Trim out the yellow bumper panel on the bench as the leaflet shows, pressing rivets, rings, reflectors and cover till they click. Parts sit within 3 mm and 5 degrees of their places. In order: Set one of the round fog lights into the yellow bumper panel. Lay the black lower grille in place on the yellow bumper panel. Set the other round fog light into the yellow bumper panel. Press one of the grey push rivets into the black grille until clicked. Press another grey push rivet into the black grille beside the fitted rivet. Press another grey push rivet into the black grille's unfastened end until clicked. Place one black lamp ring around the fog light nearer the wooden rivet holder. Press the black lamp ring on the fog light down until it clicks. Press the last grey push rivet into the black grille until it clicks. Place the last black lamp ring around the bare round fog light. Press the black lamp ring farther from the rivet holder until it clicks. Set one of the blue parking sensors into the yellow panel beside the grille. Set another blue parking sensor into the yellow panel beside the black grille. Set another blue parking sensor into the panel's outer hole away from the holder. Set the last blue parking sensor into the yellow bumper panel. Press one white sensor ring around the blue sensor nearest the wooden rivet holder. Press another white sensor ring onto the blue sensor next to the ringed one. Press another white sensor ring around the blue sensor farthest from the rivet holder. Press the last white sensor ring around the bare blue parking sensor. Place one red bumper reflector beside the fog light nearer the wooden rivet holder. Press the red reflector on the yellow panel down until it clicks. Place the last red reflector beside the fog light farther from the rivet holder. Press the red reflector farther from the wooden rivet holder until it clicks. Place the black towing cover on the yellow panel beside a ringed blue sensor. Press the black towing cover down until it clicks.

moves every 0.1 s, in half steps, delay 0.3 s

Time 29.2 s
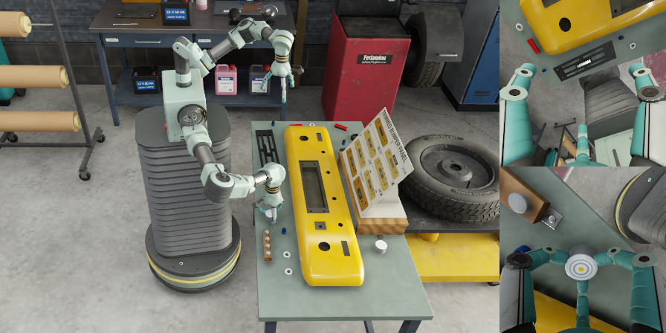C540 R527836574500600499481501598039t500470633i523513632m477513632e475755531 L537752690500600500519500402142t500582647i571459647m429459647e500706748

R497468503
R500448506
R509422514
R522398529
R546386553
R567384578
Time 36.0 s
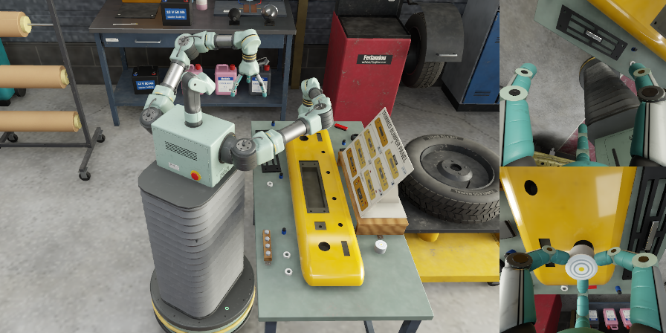C540 R572810694500600500413500549038t500471632i523513632m477513632e574742623 L502752691500600500587500451142t500582647i571459647m429459647e433706699

hold
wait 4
R494512500
R492526500
R492534500
R494532500499500499500
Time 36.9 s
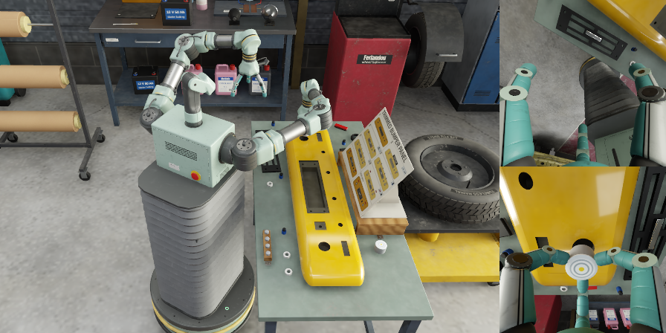C540 R572812695500600500413500549038t500471632i523513632m477513632e574744625 L502752691500600500587500451142t500582647i571459647m429459647e433706699

R496528499
R496524499
R496514499500500500500
R496506499
hold
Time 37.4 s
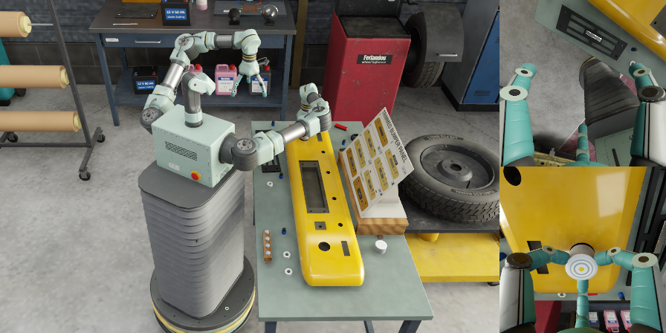C540 R572818696500600500413500549038t500471632i523513632m477513632e574747625 L502752691500600500587500451142t500582647i571459647m429459647e433706699

hold
hold
R499504499
R499512499
R499520499
R497520497
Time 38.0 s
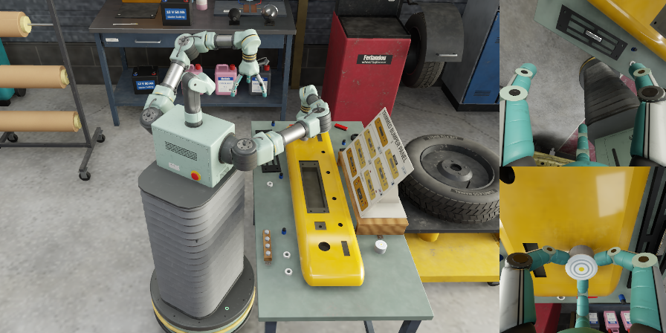C540 R572820696500600500413500549038t500471632i523513632m477513632e574749626 L502752691500600500587500451142t500582647i571459647m429459647e433706699

R497514497
hold
hold
hold
hold
